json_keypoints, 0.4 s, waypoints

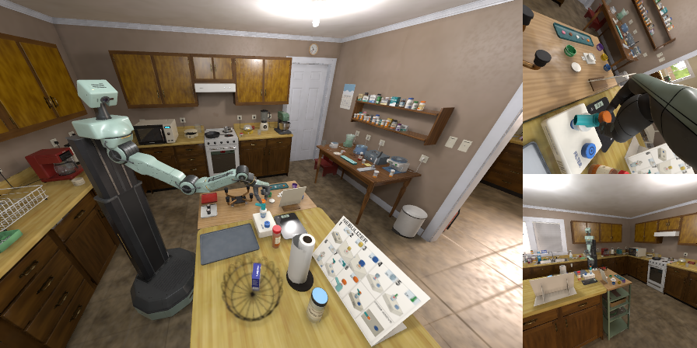R 844 251 1119, 26 -13 -96, 45 89 1, 14, tips 21 32 148, 21 76 150, 8 54 76, -13 52 67. Base. Camera 1127 -621 1822, -28 83 -49, 94 33 1
{"arm": {"points": [812.4, 266.2, 1233.4, 836.5, 235.7, 1118.7, 851.8, 265.7, 1118.9], "thumb": [21.1, 32.4, 147.9], "index": [20.7, 76.4, 149.8], "middle": [8.2, 53.8, 75.9], "ring": [-13.5, 51.8, 66.9]}, "base": [0.0, 0.0, 0.000]}

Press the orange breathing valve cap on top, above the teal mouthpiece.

{"arm": {"points": [813.8, 267.3, 1225.2, 841.5, 242.5, 1110.7, 850.5, 260.3, 1110.8], "thumb": [21.8, 39.3, 146.4], "index": [21.6, 70.2, 148.1], "middle": [8.2, 53.7, 76.4], "ring": [-13.5, 51.8, 66.8]}, "base": [0.0, 0.0, -0.001]}
